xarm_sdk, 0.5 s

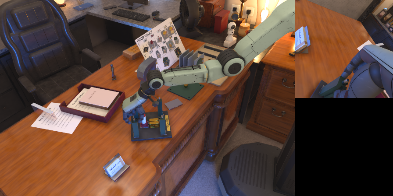R 727 403 124, 0 -3 -100, 89 46 -2, 18, tips 20 31 148, 20 81 150, 8 54 76, -13 51 68. Base. Camera 272 1117 983, 35 -68 -65, -91 -40 -8
arm.set_servo_cartesian([727.4, 403.2, 124.5, -179.1, 1.4, 117.5])
arm.set_gripper_position(131)
arm.move_thumb(20.0, 31.0, 148.1)
arm.move_index(20.5, 81.4, 150.0)
arm.move_middle(7.9, 54.3, 76.2)
arm.move_ring(-13.4, 51.4, 67.9)
base.move(0.0, 0.0, 0.0)

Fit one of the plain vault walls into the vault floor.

arm.set_servo_cartesian([727.0, 404.0, 146.2, -179.1, 1.4, 117.5])
arm.set_gripper_position(139)
arm.move_thumb(20.1, 29.9, 148.7)
arm.move_index(20.5, 82.6, 150.0)
arm.move_middle(7.9, 53.5, 85.3)
arm.move_ring(-13.3, 48.3, 78.9)
